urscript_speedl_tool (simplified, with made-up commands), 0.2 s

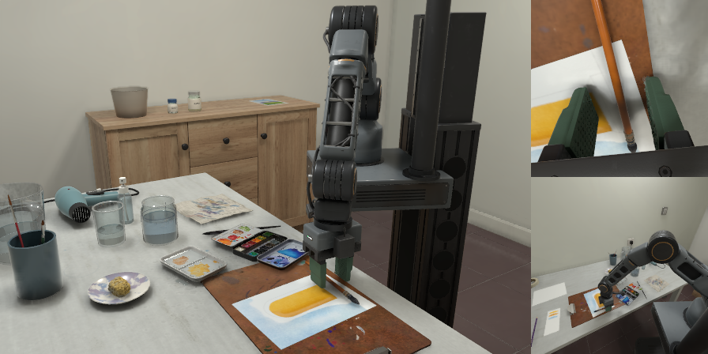R 121 447 786, 0 100 -1, 90 0 44, 44. Camera 469, 0 31 95, 100 0 0

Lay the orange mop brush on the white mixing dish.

speedl(in_tool([-0.001, 0.000, 0.019, 0.00, 0.03, 0.00]), a=5)
rq_move(144)
